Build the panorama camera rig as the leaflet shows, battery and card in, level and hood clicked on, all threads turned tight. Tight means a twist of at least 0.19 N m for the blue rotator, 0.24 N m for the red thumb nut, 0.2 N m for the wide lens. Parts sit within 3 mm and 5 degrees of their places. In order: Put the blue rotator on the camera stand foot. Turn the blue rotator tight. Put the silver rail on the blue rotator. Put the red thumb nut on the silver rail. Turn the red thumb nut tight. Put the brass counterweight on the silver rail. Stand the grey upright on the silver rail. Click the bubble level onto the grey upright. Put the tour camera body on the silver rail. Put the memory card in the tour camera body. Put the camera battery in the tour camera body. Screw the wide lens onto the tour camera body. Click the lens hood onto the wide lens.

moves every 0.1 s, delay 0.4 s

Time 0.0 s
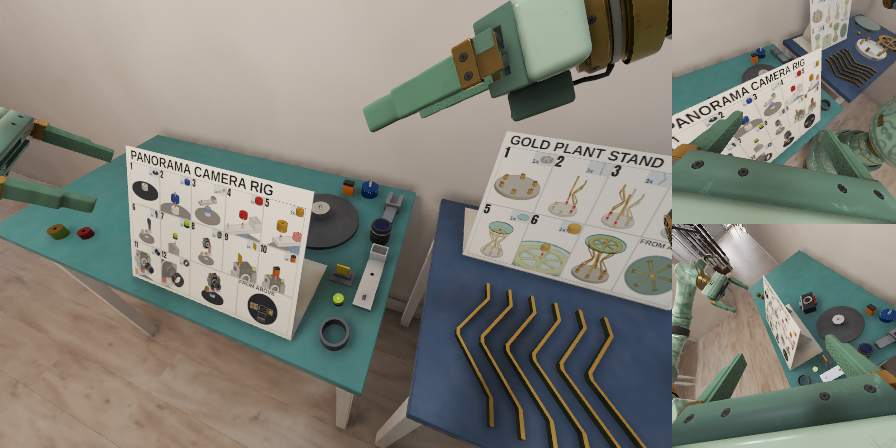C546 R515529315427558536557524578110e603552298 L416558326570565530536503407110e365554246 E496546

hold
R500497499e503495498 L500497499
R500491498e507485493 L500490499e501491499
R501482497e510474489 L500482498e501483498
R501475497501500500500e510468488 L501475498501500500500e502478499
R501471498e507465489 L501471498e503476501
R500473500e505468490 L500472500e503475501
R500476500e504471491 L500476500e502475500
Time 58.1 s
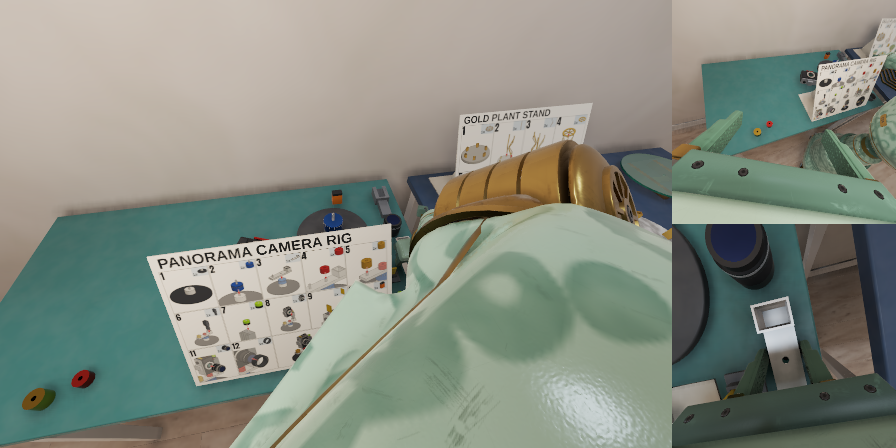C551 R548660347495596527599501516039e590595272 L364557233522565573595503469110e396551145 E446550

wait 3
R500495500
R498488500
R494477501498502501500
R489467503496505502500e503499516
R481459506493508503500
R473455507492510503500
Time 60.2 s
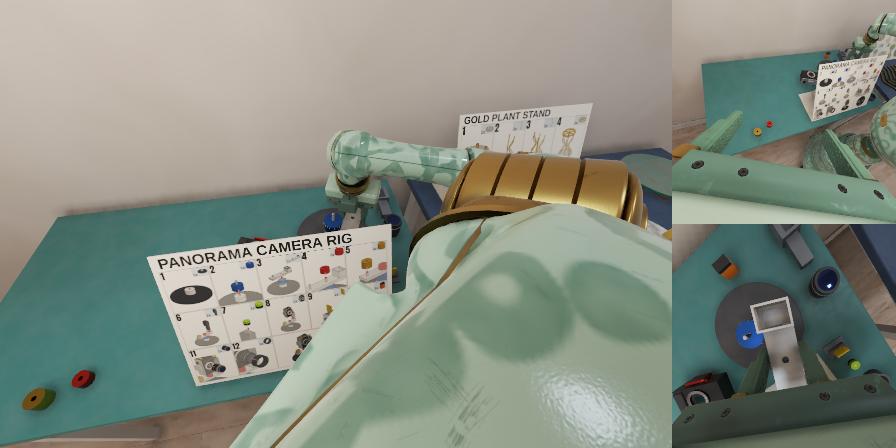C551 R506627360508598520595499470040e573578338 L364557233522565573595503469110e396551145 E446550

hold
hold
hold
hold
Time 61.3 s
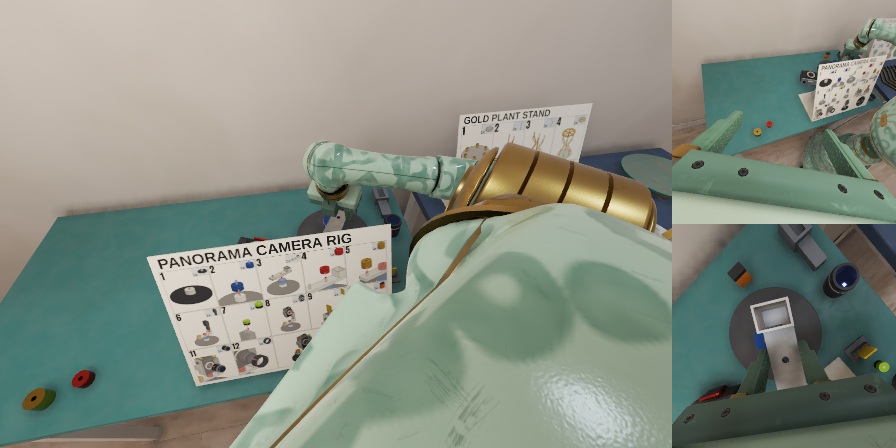C551 R500630365510596526594499466040e565583339 L364557233522565573595503469110e396551145 E446550

R499502503
R500504500
R501506499
R501506499
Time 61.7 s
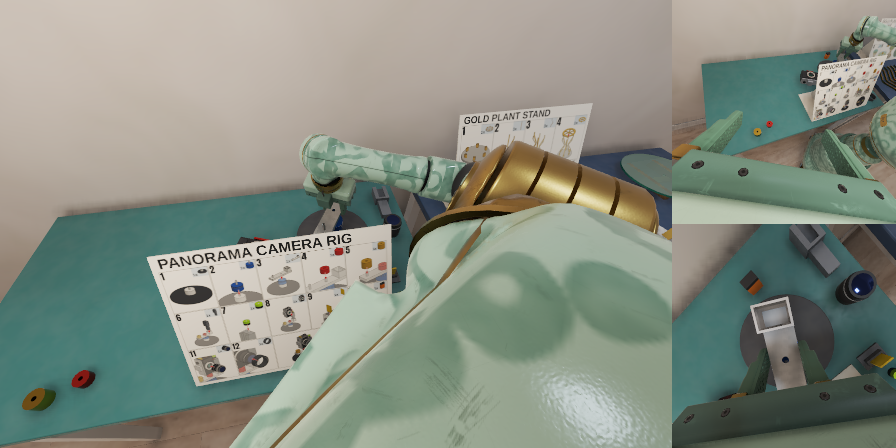C551 R497631370509596526594501465040e563585339 L364557233522565573595503469110e396551145 E446550

R500505499
R500505500
hold
hold
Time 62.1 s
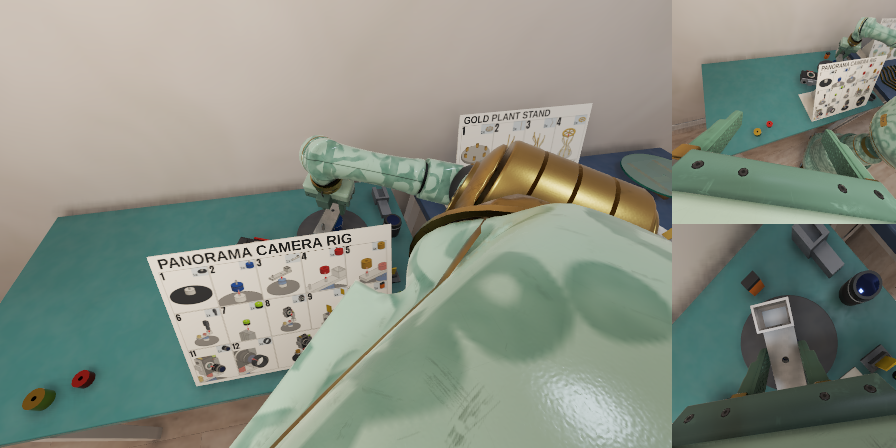C551 R497634371509596526594501465040e562586338 L364557233522565573595503469110e396551145 E446550

hold
hold
R500501500
R500503500
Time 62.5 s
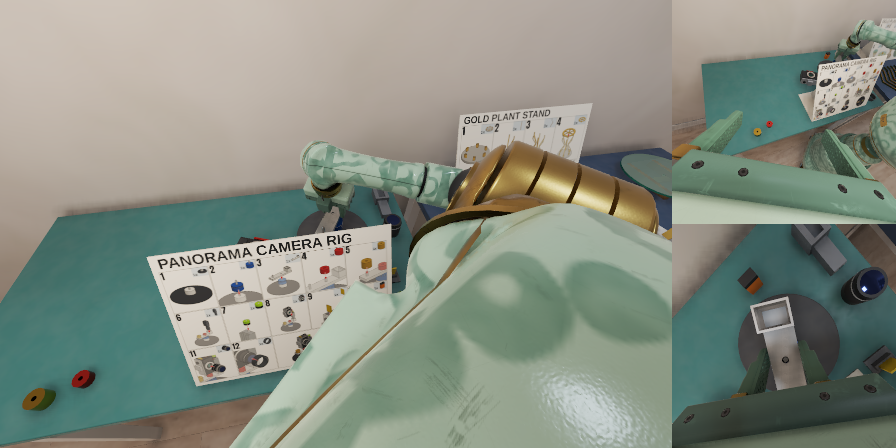C551 R497636371509596526594501465040e562587338 L364557233522565573595503469110e396551145 E446550

R500506499e499507496
R500508499
R501508499
R501505500
hold
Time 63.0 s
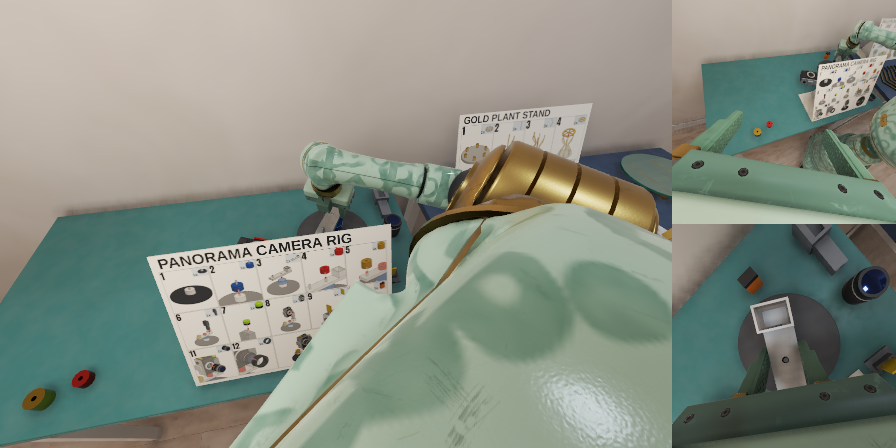C551 R497637371509596526594501465040e562588337 L364557233522565573595503469110e396551145 E446550

R500501500500500500514
hold
hold
hold
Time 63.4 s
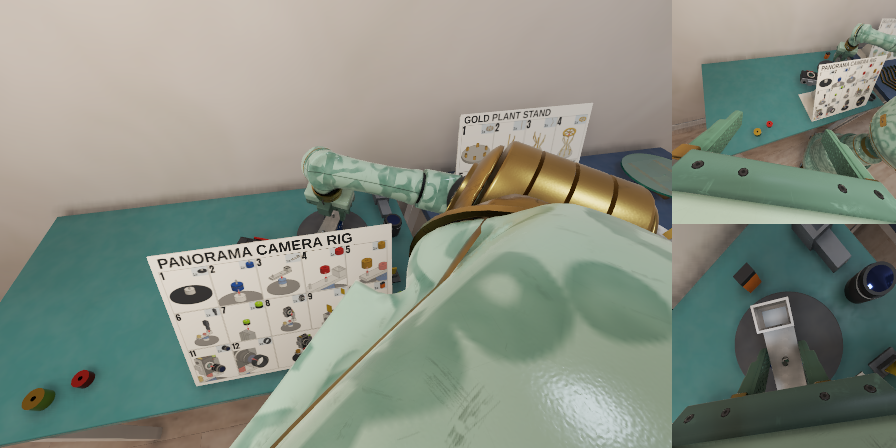C551 R497639371509596526594501465040e562589336 L364556233522565573595503469110e396551145 E446550

hold
hold
R500495499
R498489497499501500500
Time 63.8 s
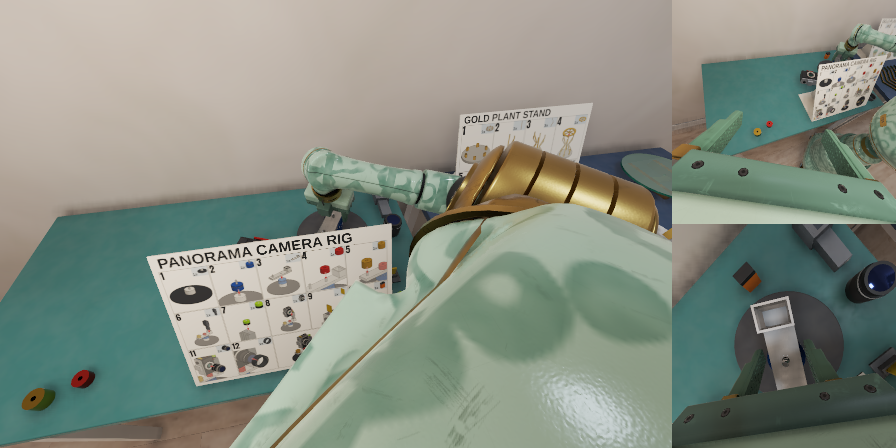C551 R497640371509596526594501465054e562589336 L364556233522565573595503469110e396551145 E446550

R492480494498505502500
R485474492497511504500
R473471488495518507500
R463472484493525508500
R456475482492530509500
